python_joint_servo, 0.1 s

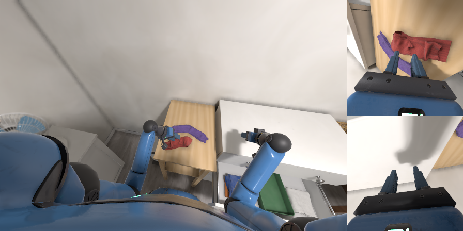R joints 23 5 129 13 -101 -16, 507 -342 456, 59 0 -81, 1 100 0, 44. L joints -4 -3 121 33 -97 25, 454 72 373, 25 -55 -79, -11 80 -59, 34. Torso joints 697. Base. Head 11 52. Camera 104 15 1054, 61 12 -78, 20 -98 0
right.servo_j([0.401, 0.091, 2.260, 0.231, -1.756, -0.280])
right.gripper.move(0.044)
left.servo_j([-0.064, -0.048, 2.106, 0.571, -1.686, 0.440])
left.gripper.move(0.034)
torso.move(0.697)
base.move(0.000, 0.000, 0.000)
head.move(0.200, 0.900)

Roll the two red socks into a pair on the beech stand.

left.servo_j([-0.152, -0.018, 2.140, 0.409, -1.754, 0.498])
left.gripper.move(0.039)
